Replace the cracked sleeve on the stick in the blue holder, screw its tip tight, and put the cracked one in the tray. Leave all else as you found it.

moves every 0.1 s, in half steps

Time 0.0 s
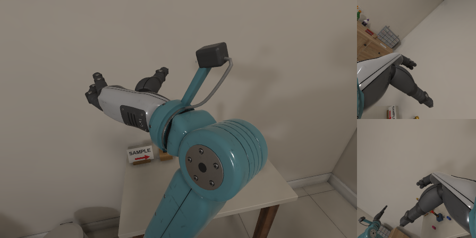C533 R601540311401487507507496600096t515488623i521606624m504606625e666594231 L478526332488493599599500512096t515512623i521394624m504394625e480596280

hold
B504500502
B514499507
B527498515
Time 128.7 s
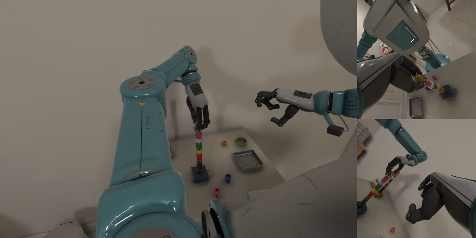C533 R563581377453579540439438550030t516516607i516578607m506544574e671555326 L511589382500600500458500591017t515469624i524438625m507436625e479544341

Lt500488497i499506498m500506498
L500498500500492502500t500498500i500501500m500501500
L500500500500454502500t500501500i500499500m500499500e451492487
L500500500502416500500t500501500i500498500m500498500
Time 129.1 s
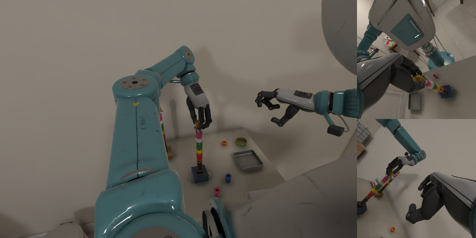C533 R564581377453579540439438550030t516516607i516578607m506544574e671555326 L511589382499600500439499579020t514471625i524437625m507435626e476543340

L496500500500396500500t500501500i500497500m500498500
L498498500500392500500t501502500i500497500m500498500e388496449
L500498500500392500500t501505500i500494500m500495500
L500500500500392498500m500497500e409478437
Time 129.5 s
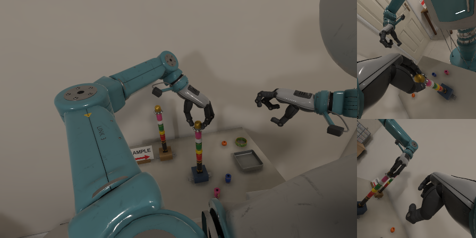C533 R563581377453579540439438550030t516516607i516578607m506544574e671556326 L511589382498600500401498514028t515475625i524432625m507431626e453542331

L500500500500392498500t500502500i500497500
L500500500500394498500
Re500500500 L502498500502404498500e468444455
L500498500502414498500
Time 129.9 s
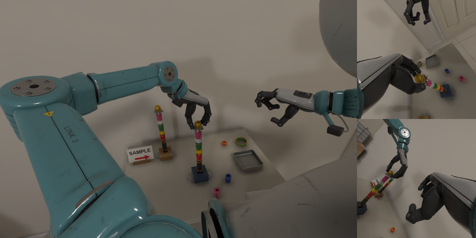C533 R563581377453579540439438550030t516516607i516578607m506544574e671555326 L511589382499600499417499445031t515476625i524430625m507430626e442533320

L500498500502420498500e504432476
L500500498500422498500e513444487
L500500498500422500500e512478501
L500500500500416500500e516504518
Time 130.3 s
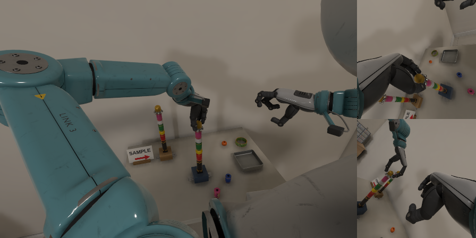C533 R563581377453579540439438550030t516516607i516578607m506544574e671555326 L511589381499600499460499408030t515476625i524430625m507430626e443523317

L500500502500404500500
L500498502500396500500
L502498502502392500500
L502500502502392502500
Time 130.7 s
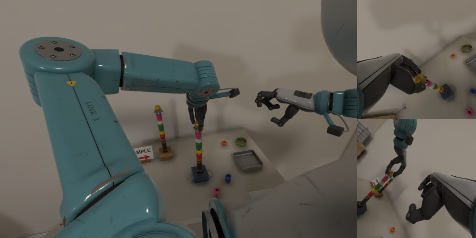C533 R563581377453579540439438550030t516516607i516578607m506544574e671555326 L511589382501600500533500406030t515476625i524430625m507430626e453521325

L500500500500392502500e592488547
L500500498498392502500e597490541
L500500498498392502500e593496535
L502500498500392502500
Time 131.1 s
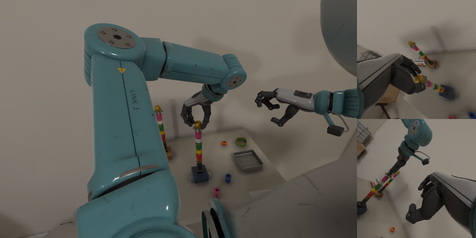C533 R563581377453579540439438550030t516516607i516578607m506544574e671555326 L510589382501600500590499457030t515476625i524430625m507430626e472519333

L502500500500392500500e578518527
L502502498498394500500
L500500500498394502500
L500500498500406502500e546536518
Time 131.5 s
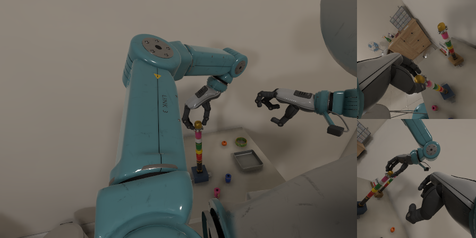C533 R563581377453579540439438550030t516516607i516578607m506544574e671555326 L511589382500600500594500533030t515476625i524430625m507430626e486525338

L502500500500428500500e535516509
L500500500500444500500
L500500500500450500500e526508504
Re502502500 L500504500500460500500e530496499
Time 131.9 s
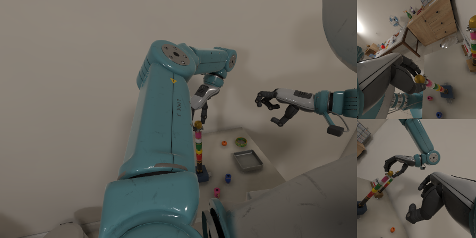C533 R563581377453579540439438550030t516516607i516578607m506544574e671555326 L511589382500600500572500569030t515476625i524430625m507430626e493529340

L500500502500478500500
hold
hold
L500500500
Lt500493500i500505500m500506500
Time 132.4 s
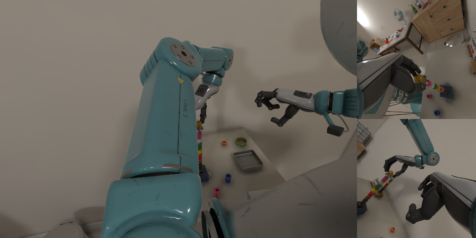C533 R563581377453579540439438550030t516516607i516578607m506544574e671555326 L511589382500600500568500573030t515476625i524430625m507430626e495528340

hold
Lt500493500i500505500m500506500
Li500506500m500506500
L500500500500502500500t500496499i500502500m500503499
